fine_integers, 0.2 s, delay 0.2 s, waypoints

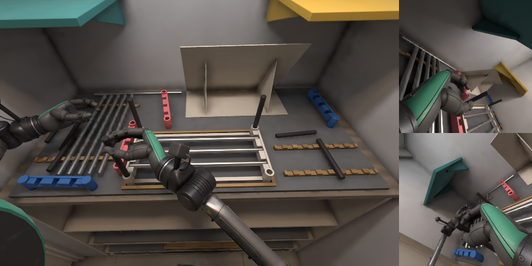R 311 285 191, -26 97 0, 97 26 1, 11, tips 15 34 124, 23 60 125, 6 59 125, -10 43 56, -22 42 51. L 438 452 155, 18 -98 0, -98 -18 8, 27, tips 15 -26 125, 24 -68 125, 6 -68 126, -10 -40 66, -21 -39 59. Base. Head 14 43. Camera 108 21 503, 66 18 -73, 25 -97 -2
31061,28470,19085,-10081,-13257,-10203,1079,1451,3369,12384,2307,5954,12518,554,5943,12517,-1002,4329,5584,-2173,4187,5066,43769,45238,15502,13710,-10534,12854,2683,1482,-2600,12463,2372,-6773,12513,639,-6791,12557,-964,-4033,6625,-2114,-3906,5937,0,0,0,2502,7508

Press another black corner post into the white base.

31097,28390,18653,-10134,-13314,-10129,0,1503,4860,11889,2190,5157,12208,582,5285,12197,-1032,4269,5610,-2133,4188,5063,43792,45202,15448,13674,-10567,12895,2792,1471,-2611,12463,2362,-6805,12509,629,-6849,12570,-970,-4003,6581,-2092,-3900,5941,46,-27,9,2506,7500
